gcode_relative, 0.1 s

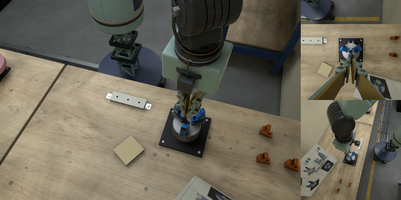R 544 -661 199, 0 0 -100, 99 -14 0, 4. Camera 582 -992 778, -22 48 -85, 95 32 -6

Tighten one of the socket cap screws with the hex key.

G91 G1 X-0.1 Y0.3 Z-1.9 A0.0 B0.0 C0.5 S0.0
